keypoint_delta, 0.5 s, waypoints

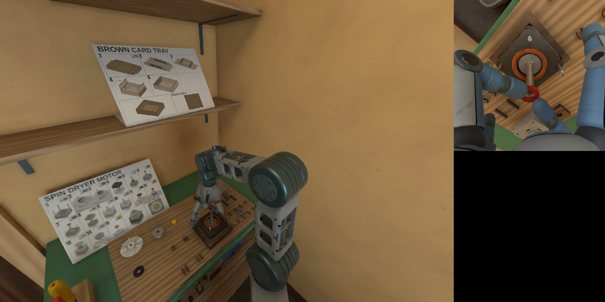R -69 575 481, 0 100 1, -68 0 73, 15, tips 0 -17 128, 97 0 156, 0 18 127, -98 0 156. Base. Camera 732, 0 50 87, 100 0 0

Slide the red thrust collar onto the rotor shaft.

R500511500490500511510500490t500505496m500492493r500500500 B500500500
